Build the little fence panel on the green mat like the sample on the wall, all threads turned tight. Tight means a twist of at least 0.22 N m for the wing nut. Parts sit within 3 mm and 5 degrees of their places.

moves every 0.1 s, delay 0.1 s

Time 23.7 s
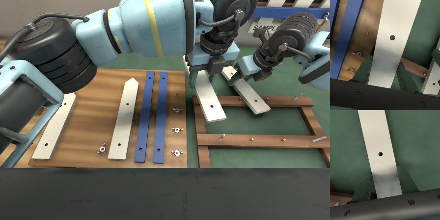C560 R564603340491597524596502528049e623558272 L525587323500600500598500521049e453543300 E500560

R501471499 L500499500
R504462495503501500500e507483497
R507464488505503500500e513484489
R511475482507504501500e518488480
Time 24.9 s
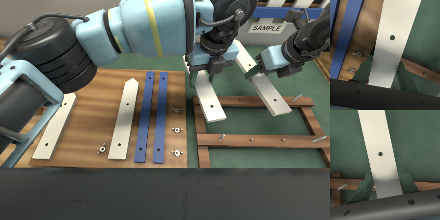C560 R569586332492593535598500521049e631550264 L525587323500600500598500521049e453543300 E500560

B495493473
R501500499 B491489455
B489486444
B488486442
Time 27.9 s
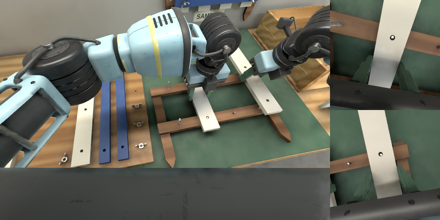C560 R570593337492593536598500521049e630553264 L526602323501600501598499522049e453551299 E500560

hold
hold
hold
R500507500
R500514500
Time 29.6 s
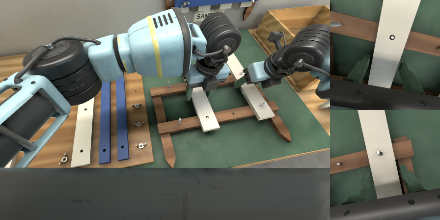C560 R570600336493593536598500521061e629556263 L526601323500600501598499522061e453551299 E500560

R476474499499502500500 L477474501502502500500
R461482498499503500500e479497528 L462483503503503500500
R452491498499504500500e472500533 L452491504504503500500
R448496497499505499500 L448496504504504501500
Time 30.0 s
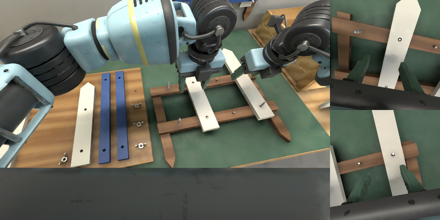C560 R561590336493593536598500518061e625554271 L517591323501600504598499519061e443546301 E500560

R447498497499505499500 L448498504504504501500
R448497498499505500500 L448497504504504500500
R448498497499505500500 L448498503504504500500
R447498497499504500500 L448498503504504501500
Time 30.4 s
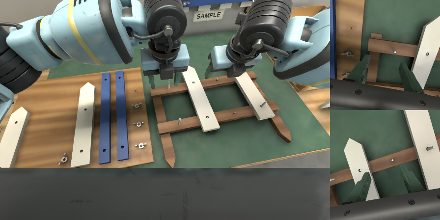C560 R538589335496594535599500511061e608556285 L495589325501599511599498514061e421546300 E500560

R447498497499504500500 L448498503504504501500
R448497498499505500500e452494521 L448498504504504501500
R447498497499505500500e453484519 L448498504504504501500
R447497497500504500500e452484516 L448497503504504501500
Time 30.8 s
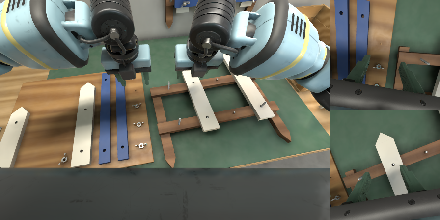C560 R515588334499594533600500504061e588556296 L472589326500598517600498508061e400545293 E500560

R448498497499504500500e448490512 L448497503504504501500
R448498497499505500500e447491508 L449497504504504500500
R448497497499505500500e448484505 L448497504504504500500
R453498497499504500500e454485501 L448498503504504500500
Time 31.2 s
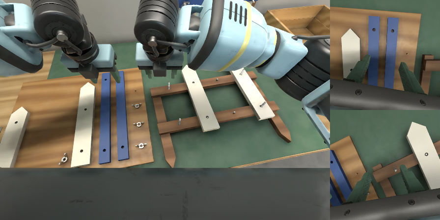C560 R493587332502595532600500497061e566550301 L450587327501597524600499501061e381544281 E500560

R462498498500503500500 L449497503504504501500
R475499498 L454498503504504501500
R489500499 L463499503503503500500
L476499502502502500500
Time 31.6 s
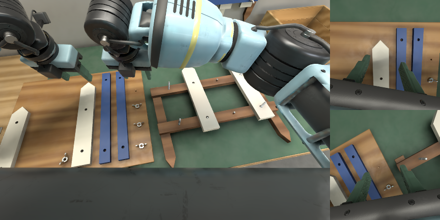C560 R476586331503595531600499492061e550546301 L429587329502596529600500495061e367544266 E500560

L490499501
hold
hold
hold
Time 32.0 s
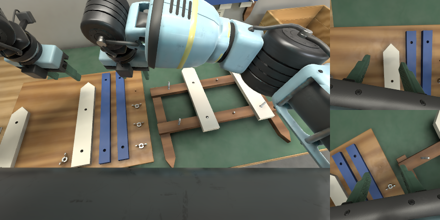C560 R476586331503595531600499492061e549546301 L422586329502595531600500493061e364543261 E500560

B498502505
B491506519
B482512537
B474516552
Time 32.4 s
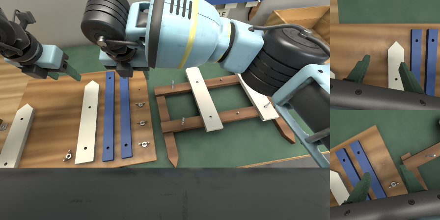C560 R475587331503595531600500492061e550546300 L422586329502595531600500493061e365543263 E500560

B469519560
R500499499500501500500 B469519560
B474516551
B482511537
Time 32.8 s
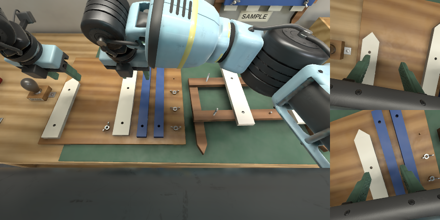C560 R476586331503595531600499491061e552546302 L422586329502595531600500493061e367543266 E500560

B491505518
hold
hold
hold
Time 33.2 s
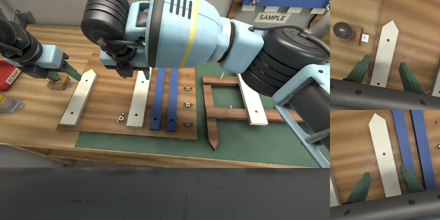C560 R476586331503595531600499491061e549546301 L422586329502595531600500493061e364543261 E500560

hold
L499499499
hold
hold
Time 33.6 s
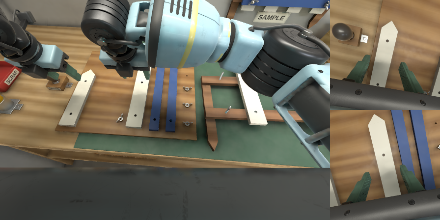C560 R476586331503595531600500491061e549546301 L422586329502595531600500493061e364543261 E500560

hold
R500513500 L500513500
R500526501 L500526500
R500531502500499500500 L500532499
R500526501 L500527499
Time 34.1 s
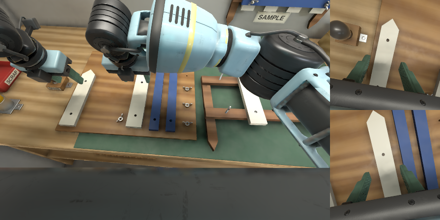C560 R476592331503595531600499491061e549549301 L422592329502595531600500493061e364545261 E500560

R500515500 L501517499
R500505500
hold
hold
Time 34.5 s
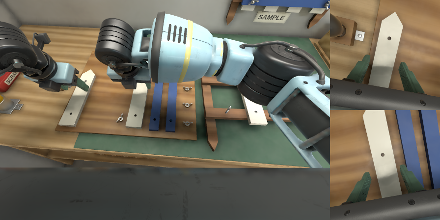C560 R476599332503595531600500492061e549553300 L422599329502595531600500493061e364548261 E500560

R501509500 L500509500
R501518500 L500517501499500500500
R501520500 L500519500
R500516500 L500516500
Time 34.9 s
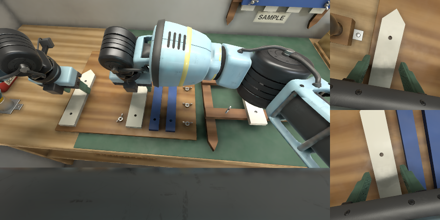C560 R476604332503595531600500492061e550555300 L422604329502595530600500493061e364549261 E500560

R500509500 L500510500
L500503500
hold
R500500500499500500460 L500500500500500500460
R500500500499500500460 L500500500500500500460
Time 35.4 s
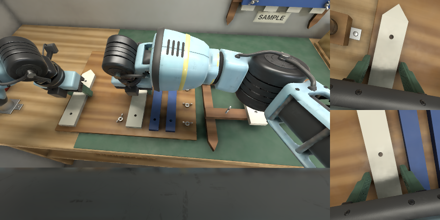C560 R476607332503595531600500492061e550557299 L422607329502595530600500493061e365551261 E500560

R500500500500500500460 L500500500500500500460
R500500500500500500490 L500500500500500500460
R500500500500500500490 L500500500500500500490
R500500500500500500490 L500500500500500500490
L500500500500500500490
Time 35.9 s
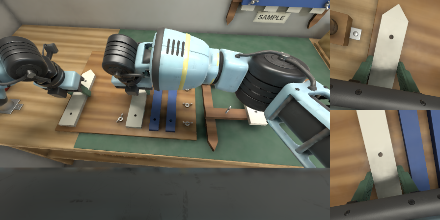C560 R476607332503595530600500492049e550557299 L422607329502595530600500493049e365551261 E500560

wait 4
R500485500 L500485500
R502470500 L501471500
R511463499500499500500 L509463499e502485507
R523467498 L521466497500499500500
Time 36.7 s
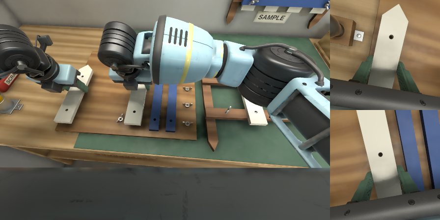C560 R477599332503595530600500492049e550554300 L423599329502595530600500493049e364549261 E500560

R538478498500498500500 L536477496500498500500
R550490497500497500500 L548490495500497500500
R555497496500497500500 L554497495500497501500
R555497496500497500500 L554497495500497501500
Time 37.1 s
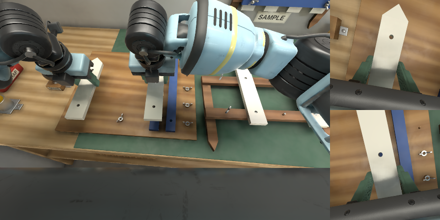C560 R494591330501595531600500496049e565550301 L439591327501595530600500497049e371547270 E500560

R555496495500496500500 L554497494500497500500e538500535
R555496495500497500500 L553496494500497499500e539498532
R555497496500497500500 L554496494500497499500
R555497496499497499500 L554497494500497500500
